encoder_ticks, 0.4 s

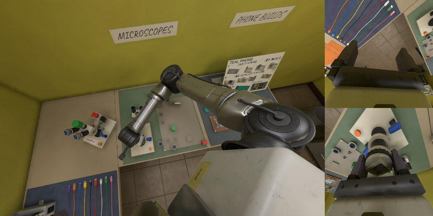R joints 61 18 -103 106 55 -80 -16, 357 -6 939, 3 -2 -100, 93 37 2, 58. L joints 62 85 -74 136 80 -83 51, 325 375 1142, 0 0 -100, 0 -100 0, 94. Torso joints 522. Base. Head -50 69. Camera 196 -43 1645, 23 -28 -93, -77 -64 0
2739,2248,873,3254,2674,1140,1867,58,2750,3020,1208,3594,2957,1101,2625,94,522,0,0,2048,1479,2830

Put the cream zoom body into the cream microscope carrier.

2735,2246,871,3246,2670,1146,1864,48,2750,3020,1208,3594,2957,1101,2625,94,522,0,0,2048,1480,2830
